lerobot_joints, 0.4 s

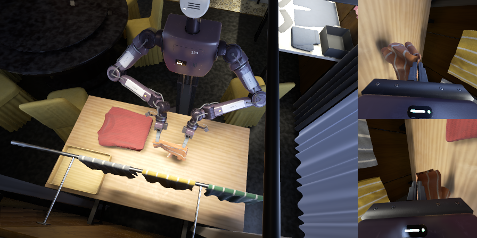R joints 32 42 -77 115 23 -70 -30, 503 -93 1058, 74 -1 -67, -67 0 -74, 3. L joints 38 48 -80 116 2 -57 -9, 504 74 1057, 73 -18 -66, 67 0 74, 3. Torso joints 940. Base. Camera 942 78 2265, -45 -5 -89, -20 98 4
{"right_j1.pos": 31.9, "right_j2.pos": 42.4, "right_j3.pos": -77.3, "right_j4.pos": 115.0, "right_j5.pos": 22.5, "right_j6.pos": -69.7, "right_j7.pos": -30.3, "right_grip.pos": 2, "left_j1.pos": 38.3, "left_j2.pos": 47.7, "left_j3.pos": -79.5, "left_j4.pos": 115.8, "left_j5.pos": 1.5, "left_j6.pos": -57.0, "left_j7.pos": -8.6, "left_grip.pos": 3, "t1.pos": 940.2, "forward.pos": 0.0, "left.pos": 0.0, "turn_left.pos": 0.0}

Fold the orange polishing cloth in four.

{"right_j1.pos": 31.9, "right_j2.pos": 42.4, "right_j3.pos": -77.3, "right_j4.pos": 115.0, "right_j5.pos": 22.6, "right_j6.pos": -69.7, "right_j7.pos": -30.3, "right_grip.pos": 5, "left_j1.pos": 38.3, "left_j2.pos": 47.7, "left_j3.pos": -79.6, "left_j4.pos": 115.8, "left_j5.pos": 1.6, "left_j6.pos": -57.0, "left_j7.pos": -8.6, "left_grip.pos": 5, "t1.pos": 940.2, "forward.pos": 0.0, "left.pos": -0.2, "turn_left.pos": 0.0}
